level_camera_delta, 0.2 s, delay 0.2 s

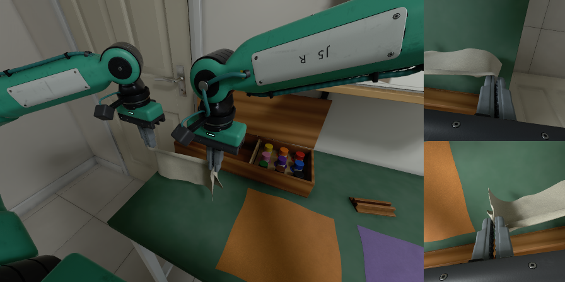R 7 286 295, -1 100 5, -90 -3 44, 4. L -172 285 381, 4 100 3, -89 2 46, 2. Base. Head 22 36. Camera 462, 0 59 81, 100 0 0

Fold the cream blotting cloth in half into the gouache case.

R527470540503502495497 L516470544504500501498 B500500500
